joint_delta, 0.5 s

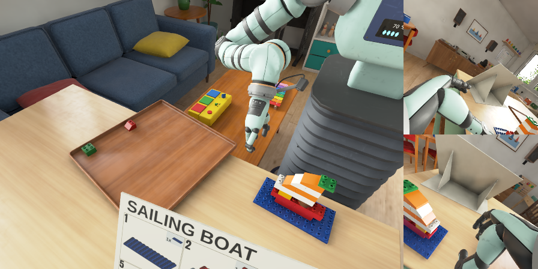R joints 7 47 -18 139 60 -100 88, 361 -215 150, -4 23 -97, 99 -9 -6, 30, tips 13 10 91, 13 69 92, 5 36 62. L joints 2 80 -45 106 24 39 96, 361 278 153, 10 -98 -16, -99 -11 5, 81, tips 13 10 103, 18 -89 104, 3 -89 105. Torso joints 287. Base. Camera 754 -138 549, -61 -38 -70, -53 85 0

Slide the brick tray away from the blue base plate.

R201584709471471832250499t500500500i500500500m500500500 L501499499498499500501500 B500500500
